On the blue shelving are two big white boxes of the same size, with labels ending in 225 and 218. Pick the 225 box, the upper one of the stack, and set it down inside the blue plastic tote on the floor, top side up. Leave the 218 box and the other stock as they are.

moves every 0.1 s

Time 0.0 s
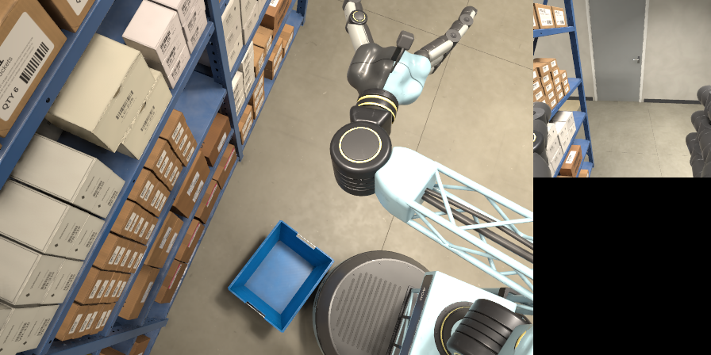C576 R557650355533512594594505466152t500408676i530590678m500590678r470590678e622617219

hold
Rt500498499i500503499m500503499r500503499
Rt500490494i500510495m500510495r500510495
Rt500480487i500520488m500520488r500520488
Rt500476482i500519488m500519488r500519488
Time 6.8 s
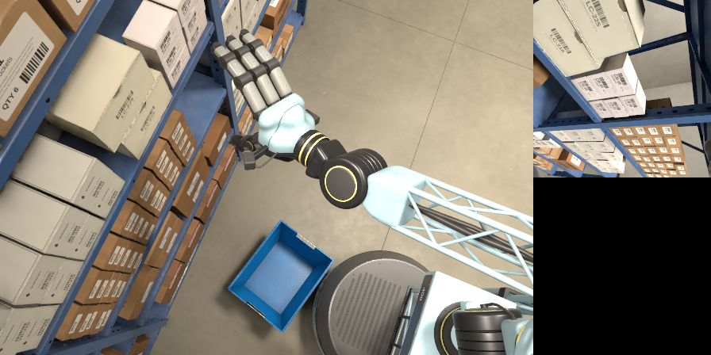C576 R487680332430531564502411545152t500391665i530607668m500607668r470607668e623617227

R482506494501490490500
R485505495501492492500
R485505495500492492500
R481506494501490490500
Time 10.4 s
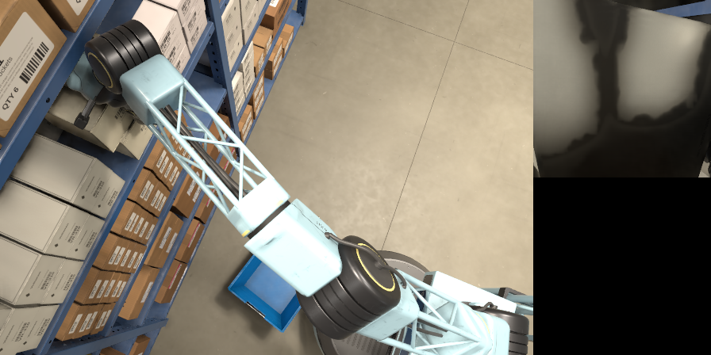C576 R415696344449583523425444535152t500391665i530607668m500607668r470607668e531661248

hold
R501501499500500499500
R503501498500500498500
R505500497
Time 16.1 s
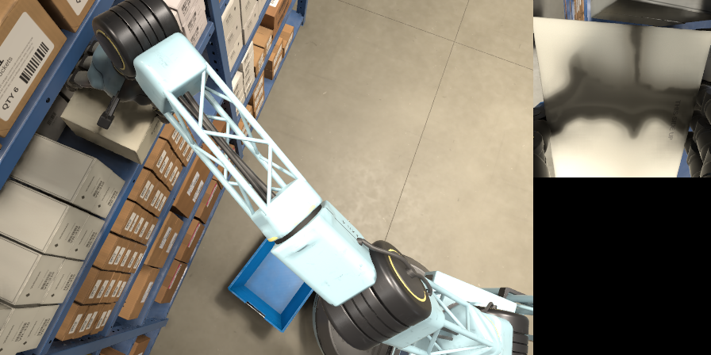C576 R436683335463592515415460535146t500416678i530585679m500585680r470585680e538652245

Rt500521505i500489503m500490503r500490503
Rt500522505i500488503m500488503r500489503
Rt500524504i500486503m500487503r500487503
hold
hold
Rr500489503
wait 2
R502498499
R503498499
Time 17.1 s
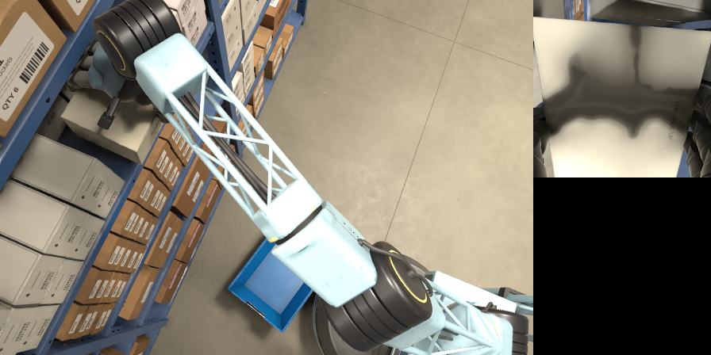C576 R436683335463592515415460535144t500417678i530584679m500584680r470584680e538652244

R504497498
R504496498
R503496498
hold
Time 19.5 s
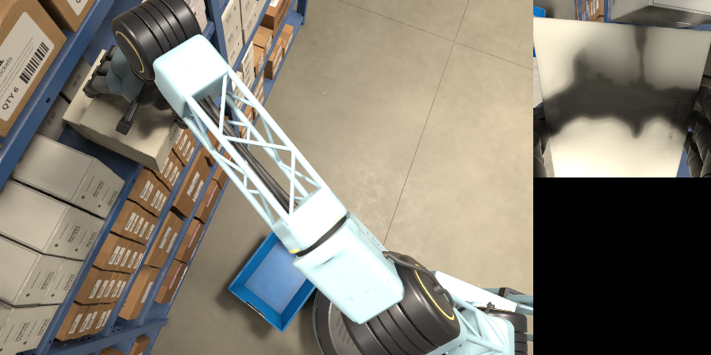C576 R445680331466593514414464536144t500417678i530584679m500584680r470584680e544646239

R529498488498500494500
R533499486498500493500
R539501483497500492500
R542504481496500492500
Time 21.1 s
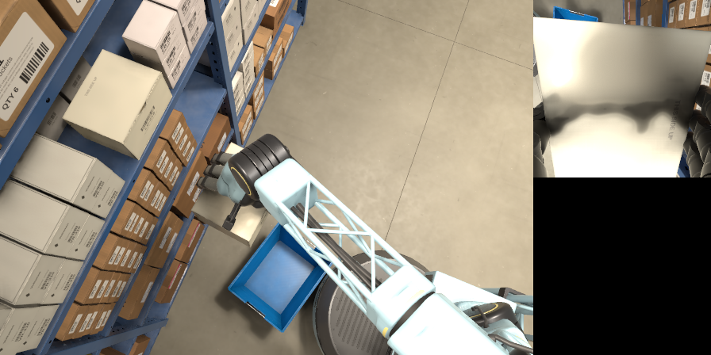C576 R489735299483598509413481546144t500417678i530584679m500584680r470584680e572628212

R518550480500503499500
R517551481
R514553483500502500500
R512553486500502500500
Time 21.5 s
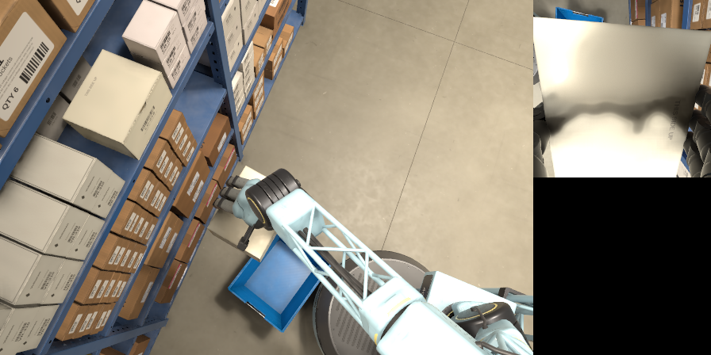C576 R494754292484598509415481549144t500417678i530584679m500584680r470584680e570628210

R511554488500502500500e479511500
R511555489500502500500e475513502
R510555489e475513505
R510554489500502500500e475513510
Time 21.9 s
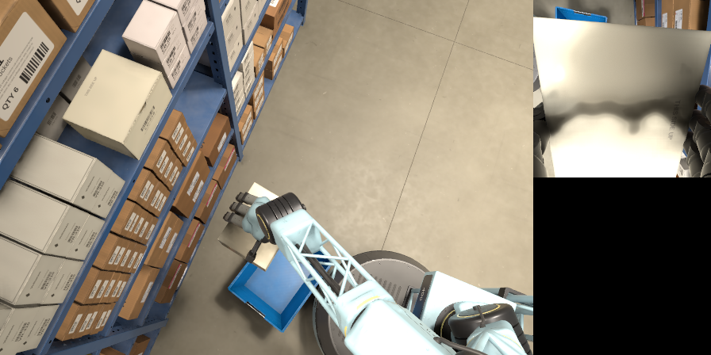C576 R499780287484598510416482551144t500417678i530584679m500584680r470584680e560633210

R511554489e475515514
R510555488500502501500e475516518
R510555488e475517523
R510553489500501501500
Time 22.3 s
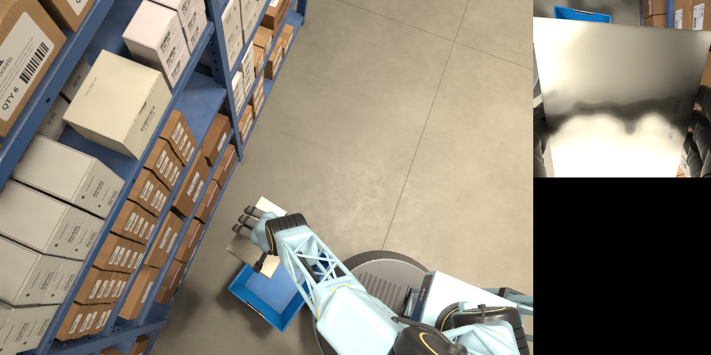C576 R503804282485598511417481553144t500417678i530584679m500584680r470584680e549640217

R509548491499501500500
R508542491499502500500e481516531
R506537492e483516527
R505530493e488513527
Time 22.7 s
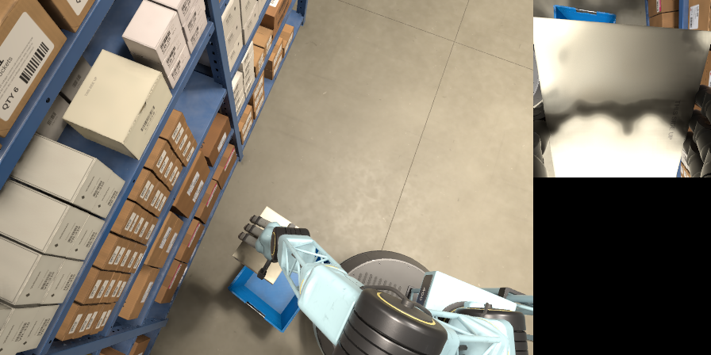C576 R506821279485598511419482555144t500417678i530584679m500584680r470584680e540647229

R505524495e494510530
R505520496500501501500e494510524
R505520495e488514509
R504523494e477521490
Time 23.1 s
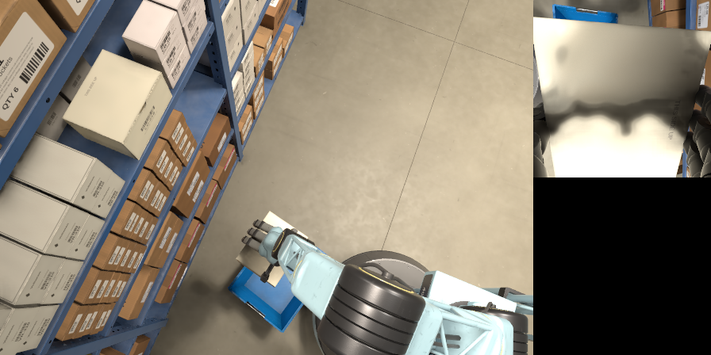C576 R508830277485598511419481556144t500417678i530584679m500584680r470584680e536652237

R505530493499501500500e466532476
R506536493e460541469
R507539492500501500500e460546467
R507541492501501501500e461552468
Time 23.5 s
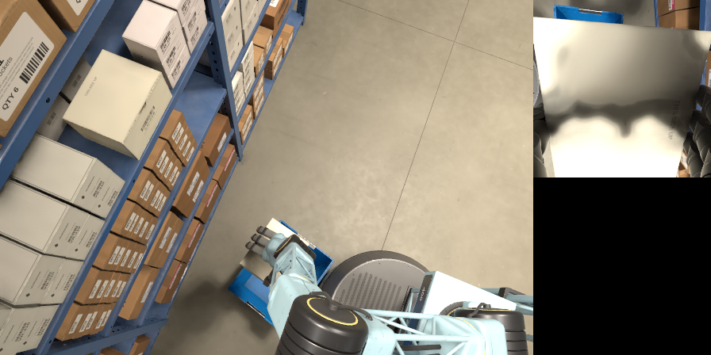C576 R510844274486598510420482557144t500417678i530584679m500584680r470584680e521668227

R508544491501501501500e464556471
R509548491501501500500
R509550490500502500500
R510551489e474564478
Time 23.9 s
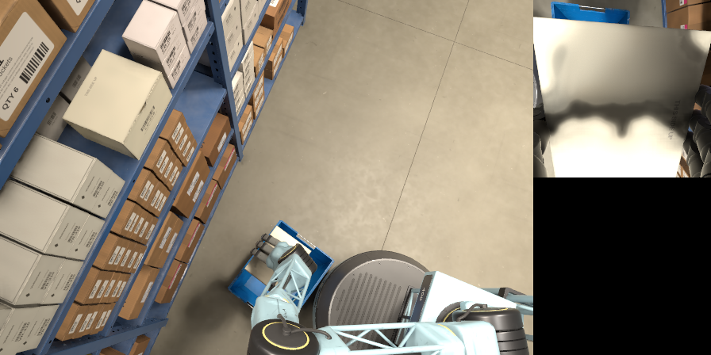C576 R514866270486598511421482559144t500417678i530584679m500584680r470584680e507691217

R510553489500502501500e477565479
R510549490e482559480
R508542491e488551485
R506530493500501500500e493535489
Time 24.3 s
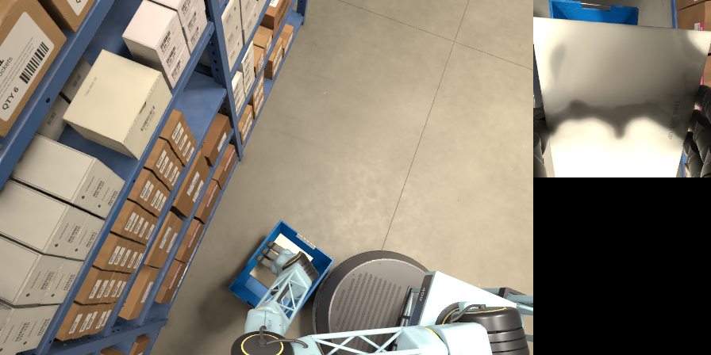C576 R517886266485598511422482560144t500417678i530584679m500584680r470584680e500715210

R504519495e497524493
R502508497e499511496
Re500504499
hold
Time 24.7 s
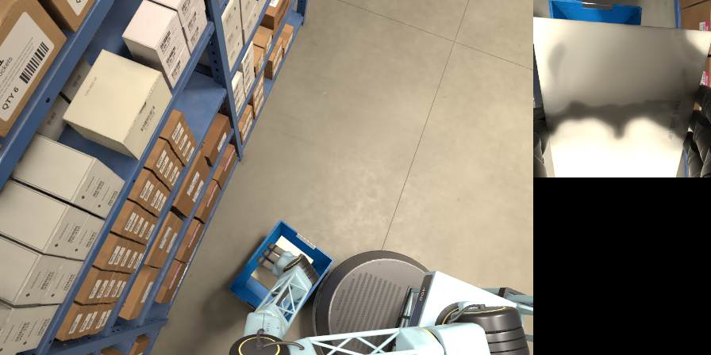C576 R518890265485598511423482561144t500417678i530584679m500584680r470584680e499722208

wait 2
R501500500
R501504500e500504501
R500510500e500510501
R500516501e500515501
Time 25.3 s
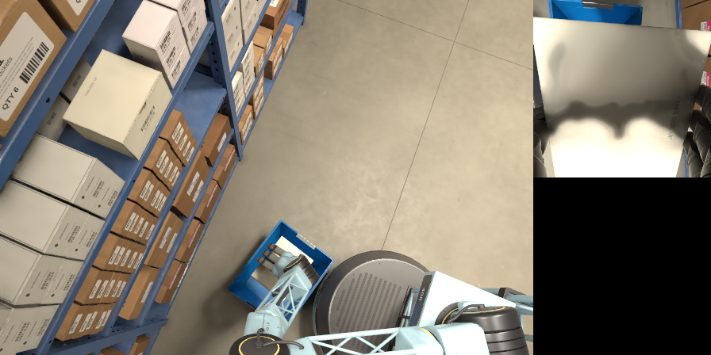C576 R518892265486598511423482561144t500417678i530584679m500584680r470584680e498724208

R500520500e500520500
R500523500e500524499
R500524500e500525499
R500524500e500524499
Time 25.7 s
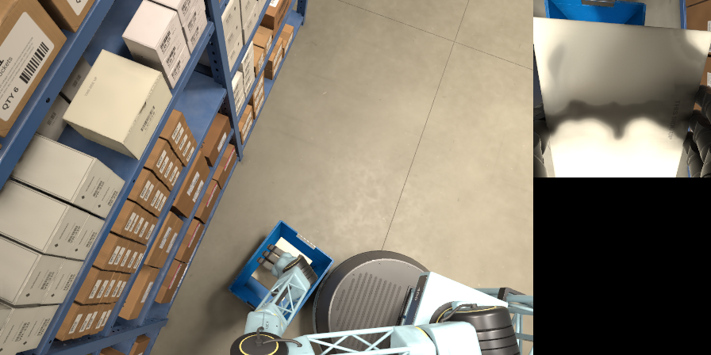C576 R518902265486598511423482561144t500417678i530584679m500584680r470584680e498734208

R500523500e500523500
R500520500e500520500
R500518500e500518500
R500517500e500517500
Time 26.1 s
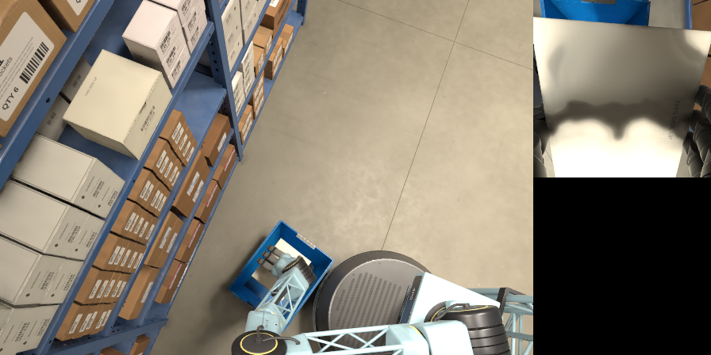C576 R518910265486598511423482561144t500417678i530584679m500584680r470584680e498743208

R500517500e500517500
R500517500e500517500
R500516500e501516499
R501518500e501518500
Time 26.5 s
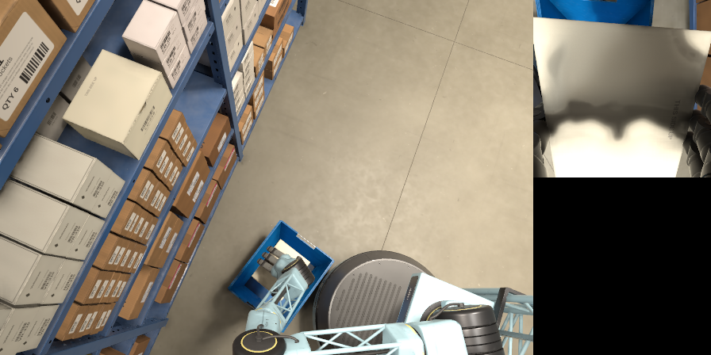C576 R518918265486598511423482561144t500417678i530584679m500584680r470584680e498751208

R501520500e501520500
R500523500e500524500
R500520500e500520500
R500519500e500519500
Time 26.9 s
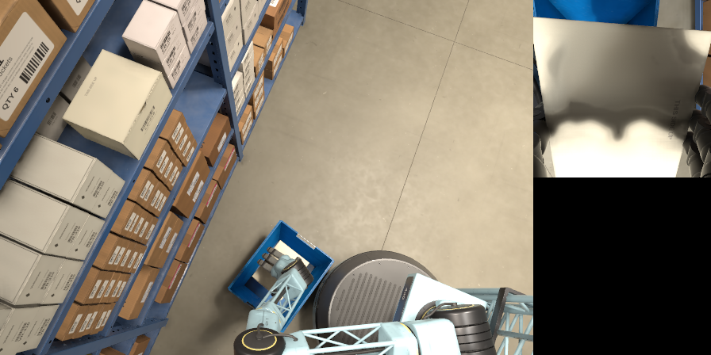C576 R518928265486598511423482561144t500417678i530584679m500584680r470584680e498760208

R500518500e500518500
R500518500e500518500
R500517500e500517500
R501516500e501516500
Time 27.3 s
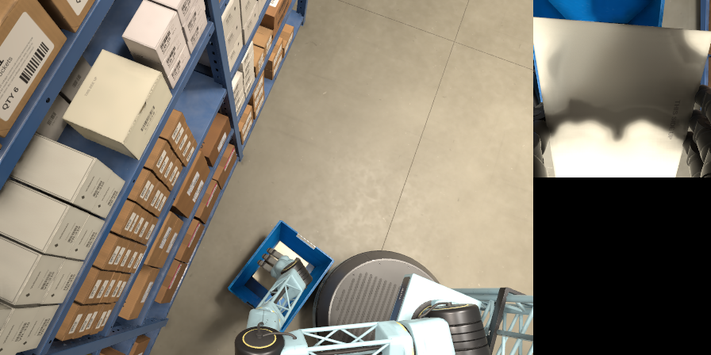C576 R518934265486598511423482561144t500417678i530584679m500584680r470584680e498768208

R500518500e501518500
R500521500e501521499
R500522500e500522500
R501519500e500519500
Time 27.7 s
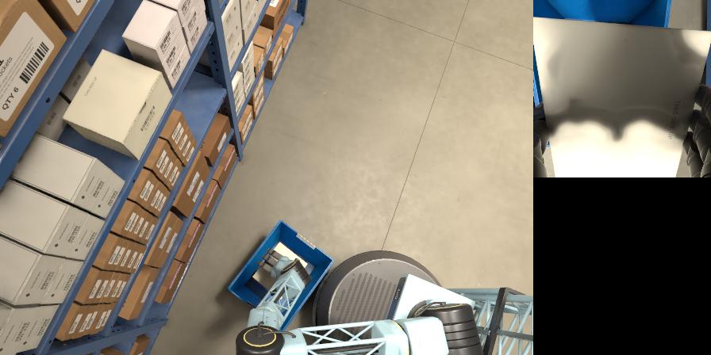C576 R518944265486598511423482561144t500417678i530584679m500584680r470584680e498776208

R500513500e501513501
R500508500e501508500
Re501504500
hold
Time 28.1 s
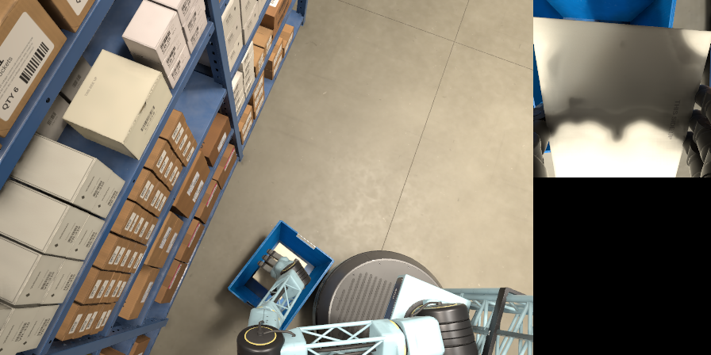C576 R518948265485598511423482561144t500417678i530584679m500584680r470584680e499780208

hold
hold
R501504499
R502510499e499514498
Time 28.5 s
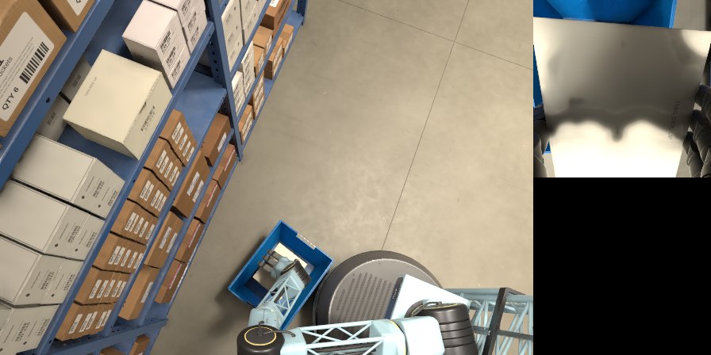C576 R518949265486598511423482561144t500417678i530584679m500584680r470584680e498781207

R503521498e497524496
R503530497501500501500e497534495
R503539497
R503545497
